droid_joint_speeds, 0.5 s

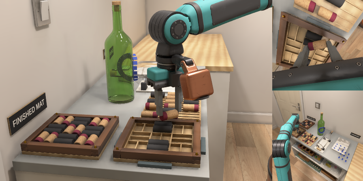R joints -50 22 81 0 78 -88, 583 619 77, 0 0 -100, -67 -75 0, 49. Camera 338 1398 405, 38 -87 -32, -92 -39 -3

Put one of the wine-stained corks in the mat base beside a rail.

[-0.06, 0.43, -0.70, 0.00, 0.26, -1.38, 0.64]
